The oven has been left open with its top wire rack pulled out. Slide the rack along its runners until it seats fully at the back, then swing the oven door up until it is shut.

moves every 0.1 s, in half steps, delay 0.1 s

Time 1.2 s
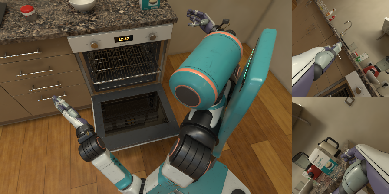C557 R560632465401495510511495599093t515490622i521603619m504605623r487605619l472601598e626704393 L434649347511492599599496489023t559399577i526368601m505354600r483362597l461382584e503711266

Lt504504503i498529504m500543509r503540510l505533511
Lt504504502m500529502r502532502l504528505
Li499507498m500515500l503517501
Lm500506500r500507499l501508500
Ll501505499
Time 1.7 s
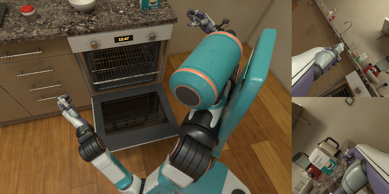C557 R560632465401495510511495599093t515490622i521603619m504605623r487605619l472601598e626704393 L434649347511492599599496489000t564404580i523410610m505406616r486412611l467419597e503711266

R499500494500496500500t500504500i500497501m500496500r500496500l500498501 L501504497
R494502485497488499500t500505500i500496501m500495500r500495500l500497502 L499512494500500496500
R488506477496482498500i500496501m500495500r500495500 L497522488502500492500
R481510467495474496500t500504500m500495500r500496500 L497530483503500489500
R471516459496470493500t500504500m500495500r500496500l500497501 L498538480503500489500
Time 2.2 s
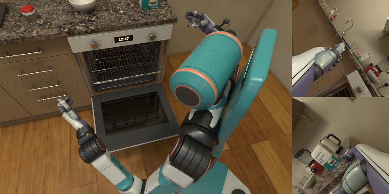C557 R559632462400496503503496600090t515495622i521599620m504600623r488600620l472599600e628703392 L434652345511491599599493489000t565405580i523412609m505407616r486413611l467423596e505712264

R462520455497468490500t500504500m500495500r500496500l500497502 L498540480502502487500
R450526455498466489500t500505500i500499501m500495500r500496500l500498501 L495542480504502486500
R440534457502468487500t500505500i500496501m500495500r500496500l501500500 L497542479504500486500
R430540460504472484500t500504500i500501500m500495500r500496500l500498501 L497544479502500487500
R423544464508476482500t500504500i500499500m500495500r500496500l500496502 L498544480502500487500
